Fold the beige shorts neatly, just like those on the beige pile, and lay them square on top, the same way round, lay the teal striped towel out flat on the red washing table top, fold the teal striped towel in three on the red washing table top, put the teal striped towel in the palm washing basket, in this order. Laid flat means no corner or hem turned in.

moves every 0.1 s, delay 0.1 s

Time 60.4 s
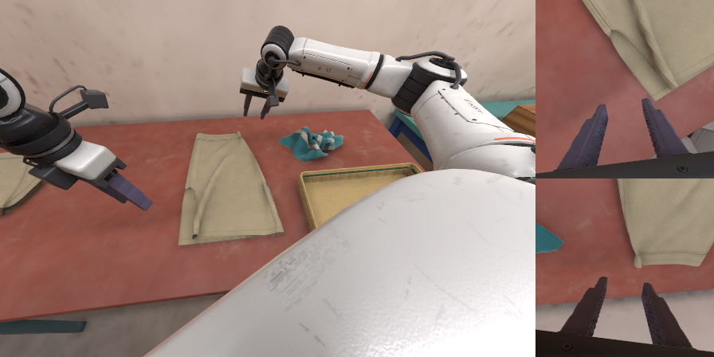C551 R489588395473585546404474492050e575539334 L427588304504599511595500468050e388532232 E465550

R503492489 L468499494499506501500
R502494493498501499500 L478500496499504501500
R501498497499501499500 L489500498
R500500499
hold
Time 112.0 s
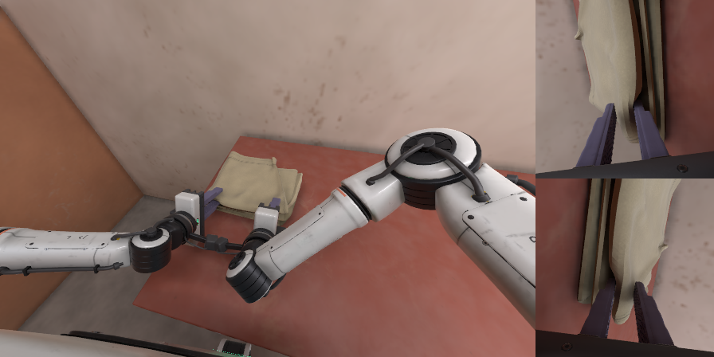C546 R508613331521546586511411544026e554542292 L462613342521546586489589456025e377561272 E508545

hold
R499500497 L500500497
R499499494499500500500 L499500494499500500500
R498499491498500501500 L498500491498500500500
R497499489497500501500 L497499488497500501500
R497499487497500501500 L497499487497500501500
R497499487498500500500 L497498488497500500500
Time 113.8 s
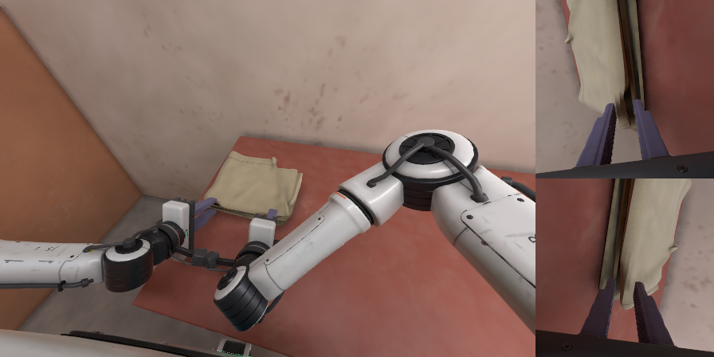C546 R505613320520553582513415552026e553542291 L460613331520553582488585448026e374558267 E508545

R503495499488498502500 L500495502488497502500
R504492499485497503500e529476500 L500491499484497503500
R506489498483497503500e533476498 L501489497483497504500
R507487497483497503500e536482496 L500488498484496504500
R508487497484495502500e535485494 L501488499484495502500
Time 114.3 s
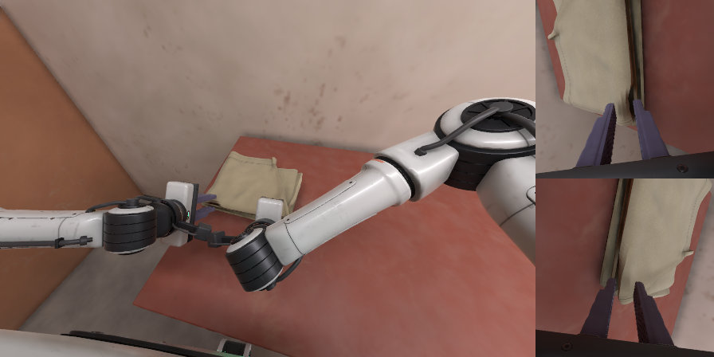C546 R507609319514572568513431571026e565531291 L460609331513572569487570430026e377552275 E508545

R509487497486492501500 L501487499486492501500
R509487497488489500500 L500487499488489500500
R511488497490487499500 L501488500489487499500
R513488497490486498500 L501488500490485499500
R516486496490485498500 L501487499490485499500
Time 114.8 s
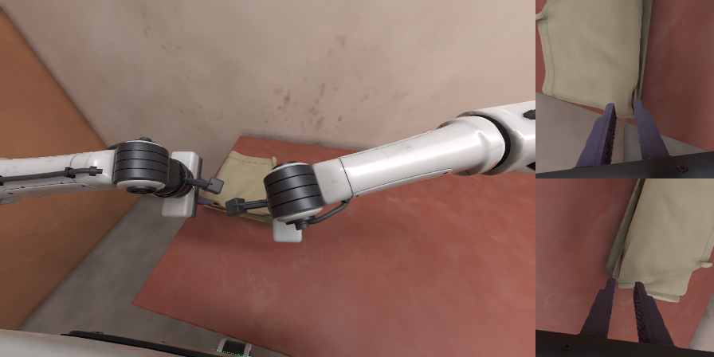C546 R512601317503587549500451587026e583524287 L460601331503587549500549413026e384546285 E508545

R518486495491485499500 L501486499490486499500
R520485495491486499500 L502485500491486499500
R521484495490486498500 L502484500491485499500
R522484495490485498500 L502484499491485498500
R522484495490485498500 L503484500491485498500e512486510
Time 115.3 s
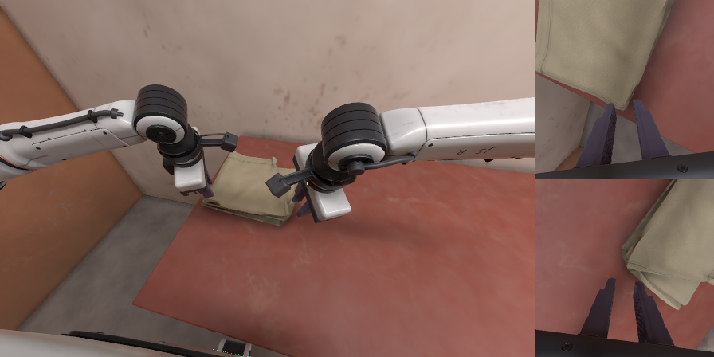C546 R522593314494595531474468591026e600520278 L461593330493595531526532409026e393543294 E508545

R522484495491485498500 L503484500491485499500
R522485496494485497500 L503484500494485498500
R521485497496484496500 L504485500496484497500e505477502
R521485497497483496500 L504485501497483497500e504469500
R523485496497483496500 L504484501498483497500e505477500
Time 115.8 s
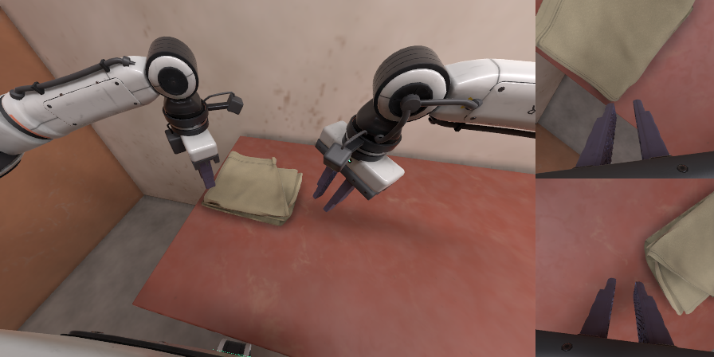C546 R533585312491598516449481584026e609520271 L463585330491598516551519416026e399534298 E508545

R524484497498483496500 L505484500498483497500e505486501
R525484497498483497500 L505484500498483497500e506486501
R526484497497483497500 L506484501497484496500e505482499
R526483497497483496500 L507483501497484496500
R527483497497483496500 L507482501498483497500
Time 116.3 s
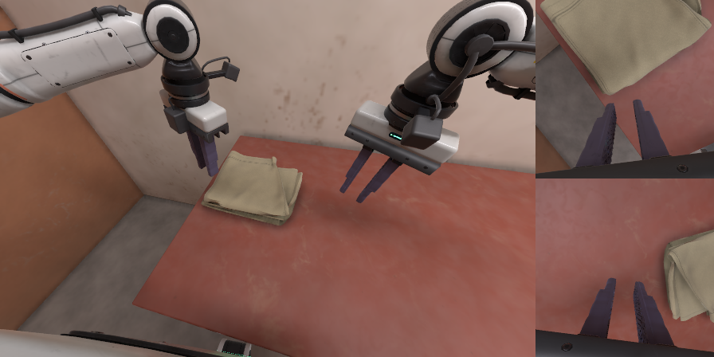C546 R548575310493599508421490561026e615519264 L466575330493599508578510439026e402523298 E508545

R528483497497484496500 L506483501498483497500e507486500
R529482496497484496500 L507482501497483497500e506483498
R529482497498484496500 L507482500497484497500e506487499
R524486498498487497500 L506486500498487497500e505492500
R517490498498490498500 L504490501499491498500
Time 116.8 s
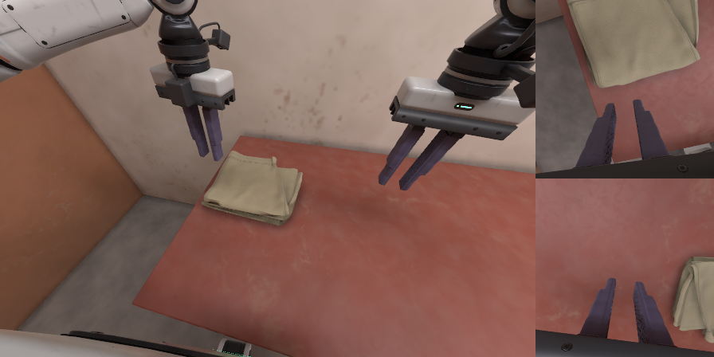C546 R564565308498600502406498533026e619517259 L470565331498600501594503467026e406516298 E508545

R508495499 L502495501
R502499500500499499500 L501499500500499500500
hold
R500500500 L500500500
B499500500
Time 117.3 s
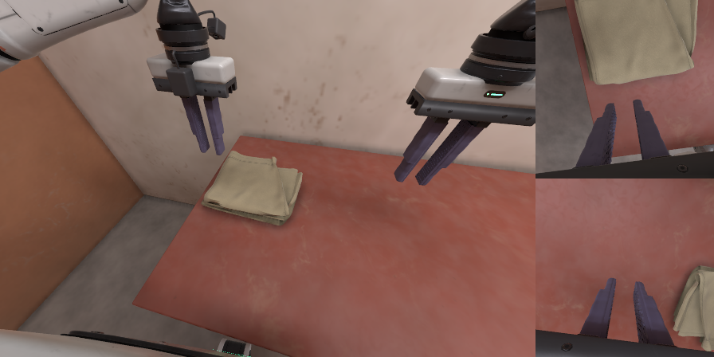C546 R568562307500600500403500525026e620517258 L471562331499600500597501475026e407514298 E508545

B490500500
B476500500
B466500500
B467500500
B479500500
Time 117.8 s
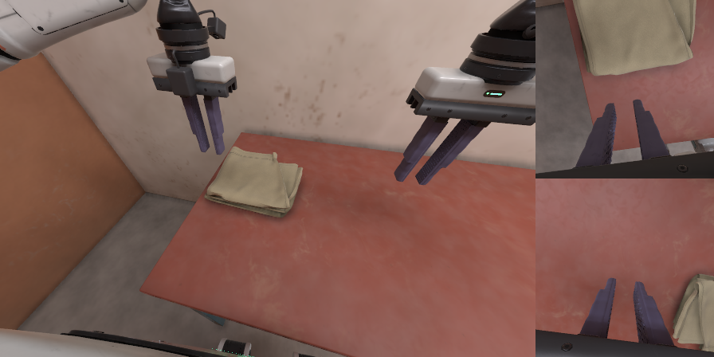C546 R568562307500600500403500525026e620517258 L471562331499600500597501475026e407514298 E508545

B494500498
B502500494
B503500487
B501500481
B500500475
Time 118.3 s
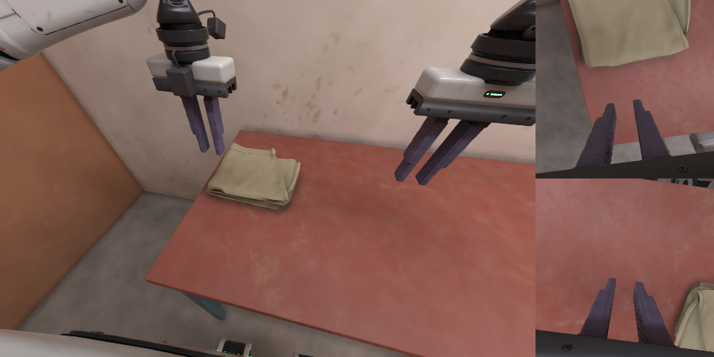C546 R568562307500600500403500525026e620517257 L471562331499600500597501475026e407514297 E508545

B499500468
R501500500 B499500462
R501500499 L501500500 B500500457
B500500451
B500500446
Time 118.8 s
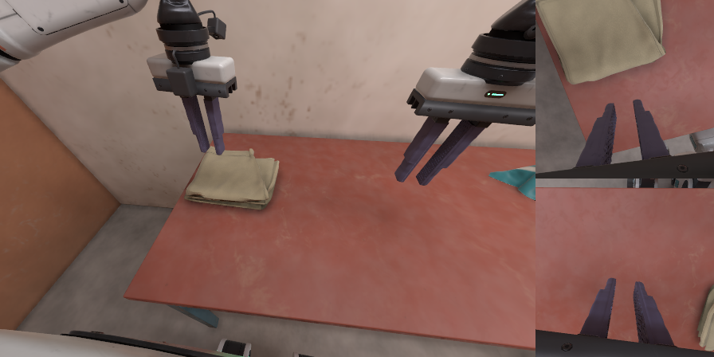C546 R569562307500600500403500525026e620517258 L471562331499600500597501475026e407514298 E508545

B500500441
B500500437
L501500500 B500500433
B500500430
R501500499 B500500426
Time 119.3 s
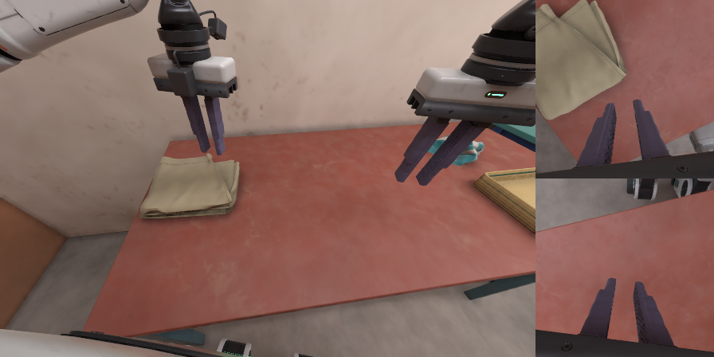C546 R569562307500600500403500525026e620517257 L471562331499600500597501475026e407514298 E508545

B500500423
B500500421
B500500420
B500500419
B500500418
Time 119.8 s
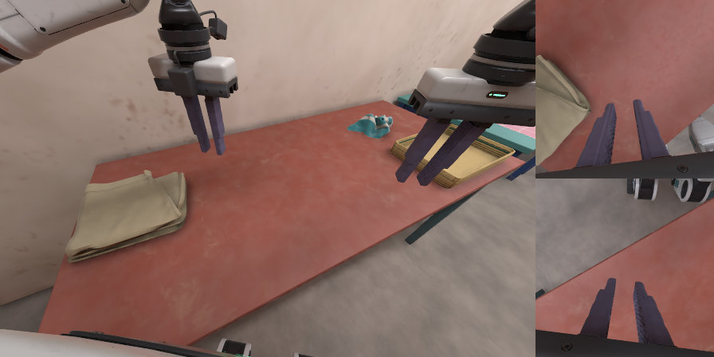C546 R569562307500600500403500525026e620517257 L471562331499600500597501475026e407514298 E508545

B500500418
B500500418
B500500419
B500500421
B500500423
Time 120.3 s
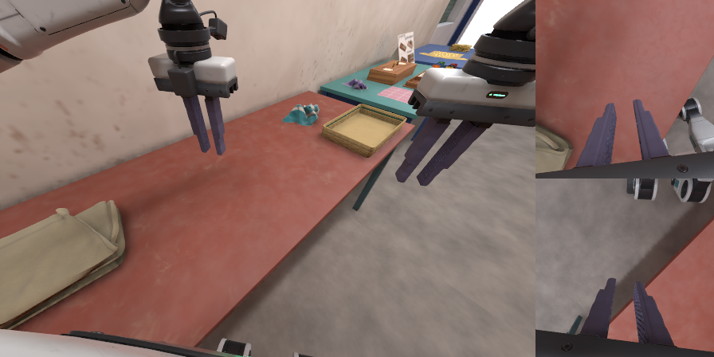C546 R569562307500600500403500525026e620517257 L471562331499600500597501475026e407514298 E508545

B500500425
B500500428
B500500431
B500500435
B500500439
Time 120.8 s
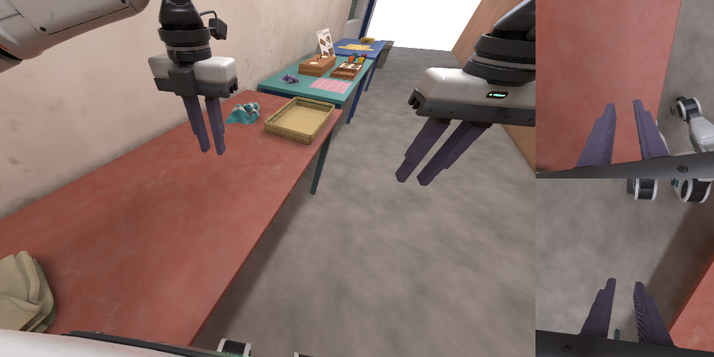C546 R569562307500600500403500525026e620517257 L471562331499600500597501475026e407514298 E508545

B500500444
B500500449
R499500501 L499500500 B500500455
B500500460
B500500466
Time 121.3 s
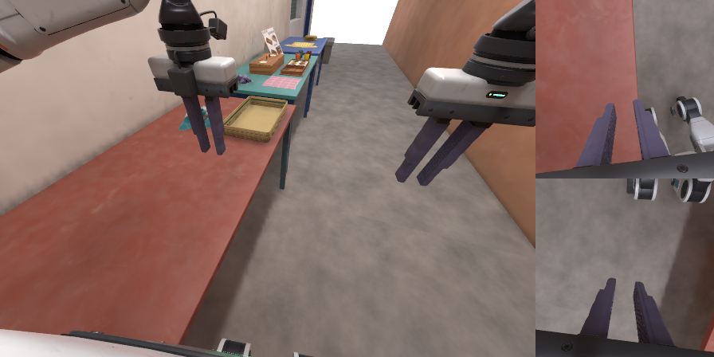C546 R569562307500600500403500525026e621517255 L471562331499600500597501475026e409514299 E508545

B500500472
B500500478
B500500484
R499500500 L499500500 B500500491
hold
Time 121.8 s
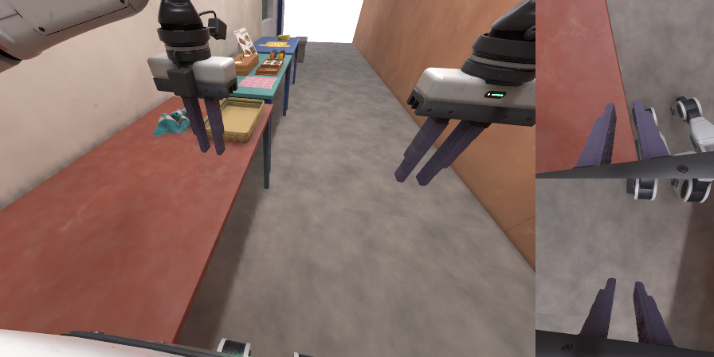C546 R568562307500600500403500525026e620517257 L471562331499600500597501475026e407514298 E508545

B504500500
B510500500
B516500500
B521500500
R500500501 B526500500
